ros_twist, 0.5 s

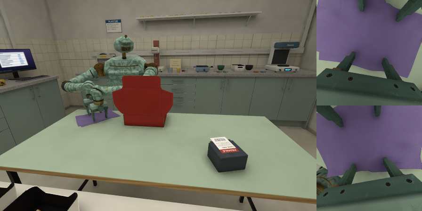R 418 -173 16, 11 13 -99, 72 -70 -1, 78. L 502 -87 16, -12 -13 -98, -72 69 0, 78. Base. Camera 1456 472 487, -93 -12 -35, -13 99 -2

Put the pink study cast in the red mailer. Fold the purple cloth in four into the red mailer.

right_twist: {linear: {x: 0.002, y: 0.003, z: -0.002}, angular: {x: -0.01, y: 0.00, z: 0.01}}
right_gripper: {position: 0.064}
left_twist: {linear: {x: 0.000, y: -0.002, z: -0.003}, angular: {x: 0.00, y: 0.00, z: 0.00}}
left_gripper: {position: 0.069}
cmd_vel: {linear: {x: 0.000, y: 0.000}, angular: {z: 0.000}}
